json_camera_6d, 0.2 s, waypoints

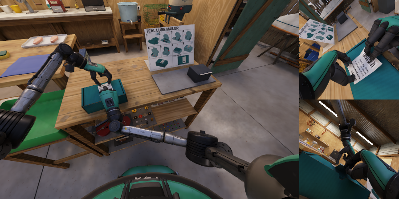R -238 -38 547, -35 -36 86, -17 -88 -44, 0, tips 15 42 123, 25 51 125, 6 52 125, -10 43 56, -22 42 51. L -274 -101 599, -1 64 77, -92 30 -25, 36, tips 15 -21 124, 24 -72 125, 6 -72 126, -10 -40 66, -22 -39 59. Base. Head -3 46. Camera 496, 0 -64 -77
{"right": {"position": [-0.238, -0.038, 0.547], "rotation": [-0.919, 0.307, -0.248, -0.174, -0.880, -0.442], "gripper": 0.000, "thumb": [0.015, 0.042, 0.123], "index": [0.025, 0.051, 0.125], "middle": [0.006, 0.052, 0.125], "ring": [-0.010, 0.043, 0.056], "little": [-0.022, 0.042, 0.051]}, "left": {"position": [-0.274, -0.101, 0.599], "rotation": [0.390, 0.708, -0.590, -0.921, 0.295, -0.255], "gripper": 0.036, "thumb": [0.015, -0.021, 0.124], "index": [0.024, -0.072, 0.125], "middle": [0.006, -0.072, 0.126], "ring": [-0.010, -0.040, 0.066], "little": [-0.022, -0.039, 0.059]}, "base": [0.000, 0.000, 0.000], "head": [-0.056, 0.798]}

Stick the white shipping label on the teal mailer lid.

{"right": {"position": [-0.238, -0.038, 0.546], "rotation": [-0.919, 0.307, -0.249, -0.174, -0.880, -0.443], "gripper": 0.000, "thumb": [0.015, 0.045, 0.122], "index": [0.024, 0.049, 0.124], "middle": [0.006, 0.051, 0.124], "ring": [-0.010, 0.043, 0.056], "little": [-0.022, 0.042, 0.051]}, "left": {"position": [-0.274, -0.093, 0.607], "rotation": [0.389, 0.708, -0.589, -0.921, 0.294, -0.254], "gripper": 0.036, "thumb": [0.015, -0.022, 0.124], "index": [0.024, -0.072, 0.126], "middle": [0.006, -0.072, 0.126], "ring": [-0.010, -0.041, 0.066], "little": [-0.021, -0.039, 0.059]}, "base": [0.000, 0.000, 0.000], "head": [-0.056, 0.798]}
